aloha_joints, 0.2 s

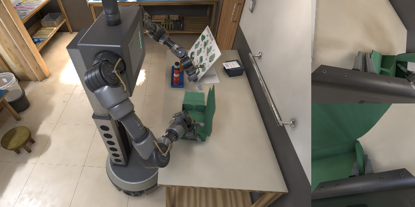R joints 33 25 -81 96 -12 -72 93, 479 -112 805, 55 -1 -84, 0 -100 0, 9. L joints 11 51 -44 98 -23 -17 95, 480 293 836, 55 -44 -71, 0 -85 53, 9. Torso joints 877. Base. Camera 368 -776 1821, -14 66 -74, 99 15 -5
[0.186, 0.893, -0.766, 1.718, -0.395, -0.292, 1.666, 0.08, 0.578, 0.435, -1.408, 1.684, -0.217, -1.251, 1.628, 0.08, 0.877, 0.000, 0.000, 0.000]

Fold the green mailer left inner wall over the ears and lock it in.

[0.165, 0.852, -0.781, 1.696, -0.359, -0.306, 1.625, 0.08, 0.579, 0.435, -1.414, 1.674, -0.212, -1.244, 1.628, 0.00, 0.877, 0.000, 0.000, 0.000]
